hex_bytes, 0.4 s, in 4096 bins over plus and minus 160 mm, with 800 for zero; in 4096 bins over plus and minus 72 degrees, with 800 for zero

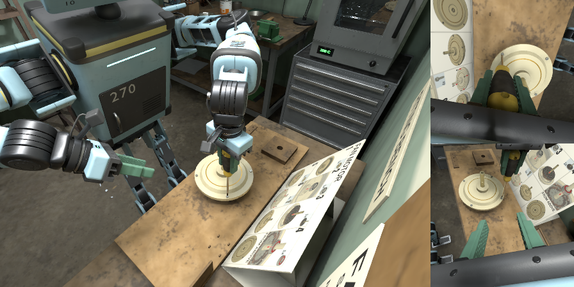R -170 406 344, 73 63 28, 57 -34 -75, 46. L 25 475 411, 0 100 0, -68 1 74, 31. Base. Camera 694, -1 69 72, 100 2 0

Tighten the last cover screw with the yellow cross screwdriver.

80080080080080080093E7FA7F68027FD805299FF1800800800
